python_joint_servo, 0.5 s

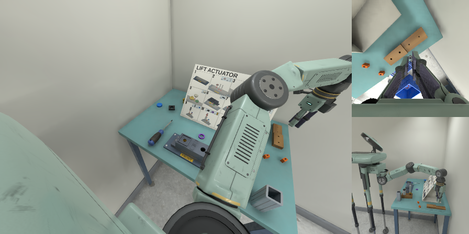R joints -8 117 109 55 58 91 -95, 837 -212 100, 1 1 -100, 79 -62 0, 8. Torso joints 601. Base. Camera 226 45 486, 62 39 -68, 54 -84 0
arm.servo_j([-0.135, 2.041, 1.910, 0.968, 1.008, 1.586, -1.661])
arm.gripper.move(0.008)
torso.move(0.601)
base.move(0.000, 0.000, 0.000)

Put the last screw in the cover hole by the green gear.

arm.servo_j([-0.472, 1.963, 1.487, 1.580, 1.175, 1.652, -2.111])
arm.gripper.move(0.000)
